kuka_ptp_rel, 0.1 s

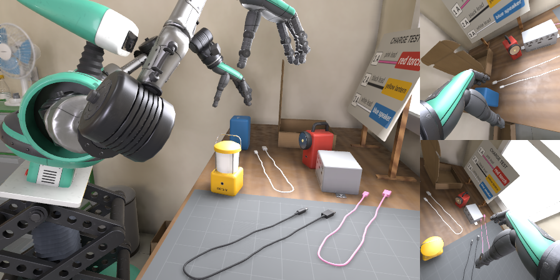R joints 124 68 -52 102 -92 104 -151, 503 -319 337, 5 5 -100, 100 7 6, 96, tips 15 -12 123, 21 106 124, 4 106 125, -13 107 122, -28 104 102. L joints 142 30 -97 105 85 -83 76, 550 25 193, -1 1 -100, -100 -1 1, 96, tips 15 12 123, 21 -105 124, 4 -106 125, -12 -107 122, -28 -104 102. Torso joints 103. Base. Camera 231 -862 351, 25 92 -29, 96 -26 -1

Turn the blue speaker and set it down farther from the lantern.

R: PTP_REL {A1 -0.04, A2 -0.06, A3 -0.11, A4 -0.17, A5 -0.23, A6 0.01, A7 0.00}
L: PTP_REL {A1 -0.09, A2 -0.21, A3 -0.05, A4 -0.27, A5 -0.02, A6 0.04, A7 -0.07}
SET_base({forward 0.4, left 12.3, turn_left 1.11})
